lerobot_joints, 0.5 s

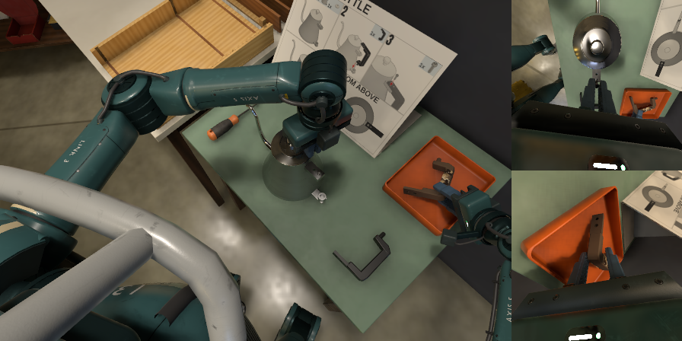R joints 15 40 -12 82 -105 56 -151, 548 -317 51, 56 49 -67, 34 60 72, 32. L joints 81 8 -77 82 -100 101 127, 463 -22 219, 0 1 -100, 81 -59 -1, 8. Torso joints 406. Base. Camera 181 -96 782, 32 26 -91, 42 -90 -11
{"right_j1.pos": 15.2, "right_j2.pos": 40.4, "right_j3.pos": -11.7, "right_j4.pos": 82.4, "right_j5.pos": -104.8, "right_j6.pos": 55.5, "right_j7.pos": -150.6, "right_grip.pos": 29, "left_j1.pos": 81.0, "left_j2.pos": 7.9, "left_j3.pos": -76.9, "left_j4.pos": 82.4, "left_j5.pos": -100.5, "left_j6.pos": 101.0, "left_j7.pos": 126.5, "left_grip.pos": 7, "t1.pos": 405.7, "forward.pos": 0.0, "left.pos": 0.0, "turn_left.pos": 0.0}

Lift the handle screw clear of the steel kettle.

{"right_j1.pos": 2.4, "right_j2.pos": 49.2, "right_j3.pos": -2.1, "right_j4.pos": 99.8, "right_j5.pos": -99.7, "right_j6.pos": 60.3, "right_j7.pos": -127.8, "right_grip.pos": 32, "left_j1.pos": 81.1, "left_j2.pos": 7.8, "left_j3.pos": -76.9, "left_j4.pos": 82.3, "left_j5.pos": -100.4, "left_j6.pos": 101.0, "left_j7.pos": 126.5, "left_grip.pos": 0, "t1.pos": 405.2, "forward.pos": -0.1, "left.pos": 0.1, "turn_left.pos": 0.0}
